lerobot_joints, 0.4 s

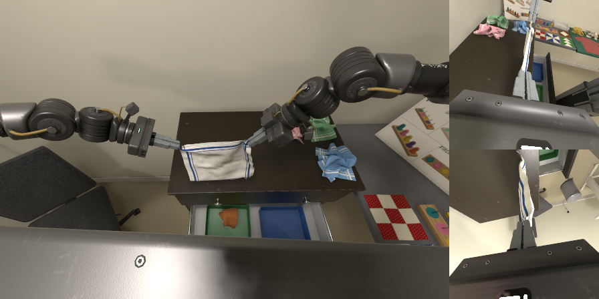R joints 93 38 -96 123 -48 5 83, 434 -70 620, -4 60 -80, -100 -6 0, 2. L joints 91 64 -117 124 -14 18 -117, 418 170 611, 5 -88 -47, -100 -6 1, 2. Torso joints 934. Base. Camera 120 3 1054, 54 2 -84, 4 -100 0
{"right_j1.pos": 93.0, "right_j2.pos": 37.9, "right_j3.pos": -96.4, "right_j4.pos": 123.0, "right_j5.pos": -48.4, "right_j6.pos": 4.8, "right_j7.pos": 82.8, "right_grip.pos": 2, "left_j1.pos": 90.7, "left_j2.pos": 64.2, "left_j3.pos": -116.6, "left_j4.pos": 124.5, "left_j5.pos": -13.9, "left_j6.pos": 17.6, "left_j7.pos": -116.8, "left_grip.pos": 2, "t1.pos": 934.4, "forward.pos": 0.0, "left.pos": 0.0, "turn_left.pos": 0.0}

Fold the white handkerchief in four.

{"right_j1.pos": 90.0, "right_j2.pos": 35.0, "right_j3.pos": -100.1, "right_j4.pos": 112.9, "right_j5.pos": -45.9, "right_j6.pos": 5.1, "right_j7.pos": 74.5, "right_grip.pos": 0, "left_j1.pos": 86.0, "left_j2.pos": 58.6, "left_j3.pos": -117.0, "left_j4.pos": 113.3, "left_j5.pos": -10.6, "left_j6.pos": 22.2, "left_j7.pos": -120.2, "left_grip.pos": 0, "t1.pos": 931.0, "forward.pos": 0.2, "left.pos": 0.0, "turn_left.pos": 0.0}
